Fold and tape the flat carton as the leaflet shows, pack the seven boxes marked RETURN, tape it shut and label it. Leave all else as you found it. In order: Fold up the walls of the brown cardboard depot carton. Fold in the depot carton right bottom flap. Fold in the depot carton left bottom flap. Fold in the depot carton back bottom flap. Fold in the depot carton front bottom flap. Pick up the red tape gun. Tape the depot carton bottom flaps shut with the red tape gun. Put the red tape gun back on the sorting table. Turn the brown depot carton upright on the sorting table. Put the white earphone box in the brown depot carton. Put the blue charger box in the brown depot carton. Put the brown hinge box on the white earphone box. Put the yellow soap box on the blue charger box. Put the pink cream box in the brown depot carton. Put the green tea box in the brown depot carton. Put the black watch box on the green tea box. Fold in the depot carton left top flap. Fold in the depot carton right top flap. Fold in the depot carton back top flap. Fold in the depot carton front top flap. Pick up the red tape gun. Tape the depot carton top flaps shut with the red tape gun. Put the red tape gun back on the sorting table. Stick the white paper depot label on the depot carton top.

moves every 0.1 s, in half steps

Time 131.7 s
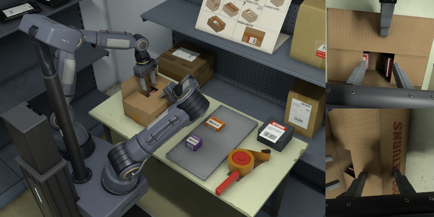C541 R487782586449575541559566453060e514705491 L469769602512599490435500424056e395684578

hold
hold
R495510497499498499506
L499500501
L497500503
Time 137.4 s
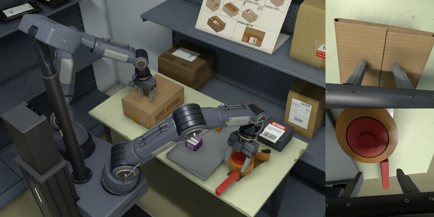C541 R557785485473593475569501428070e509699465 L466777589503600504421500562056e394684578

R511500482
hold
hold
hold
hold
R497498503
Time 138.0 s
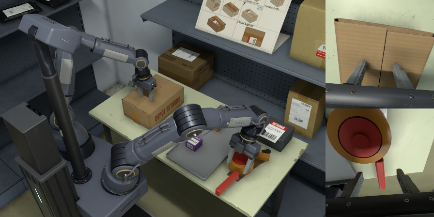C541 R558785484473593474569500428070e510700465 L466777589503600504421500562056e394684578

R496496504
hold
hold
hold
R489530491500498500500
R481562485
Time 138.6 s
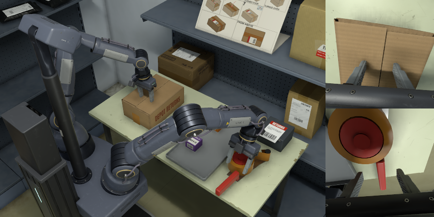C541 R557787484473593474570500428070e510700465 L466777589503600504421500562056e394684578

R480566483
R480558483
R485542486
R489526491
R495512497
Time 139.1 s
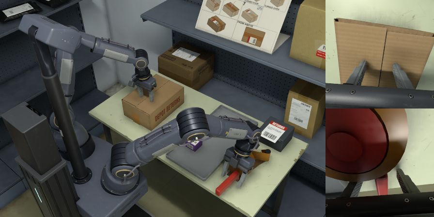C541 R553802480473593474570500428070e512702464 L466777589503600504421500562056e394684578

R497502500
hold
R497498500500500500460
R497498500500500500460
R497498500500500500460
hold
R500498500500500500460
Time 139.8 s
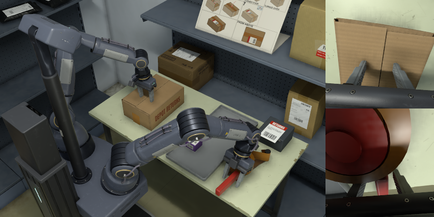C541 R552802480473593474570500428048e512703464 L466777589503600504421500562056e394684578

R500498500500500500460
R497498500500500500460
hold
hold
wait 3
R499460501
